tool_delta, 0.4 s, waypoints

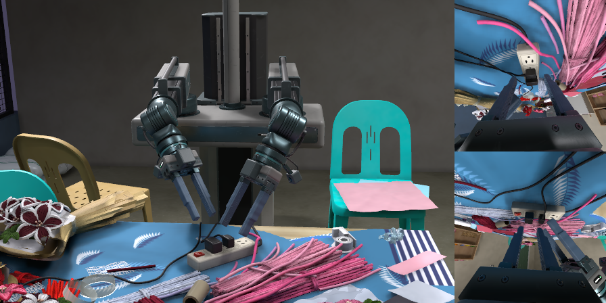R -59 447 1159, 41 70 -59, 82 0 57, 28. L 7 475 1153, -48 81 -34, 57 -1 -82, 59. Camera 543, 0 26 96, 100 2 0

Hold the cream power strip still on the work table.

R535500534 L528500540500500500500
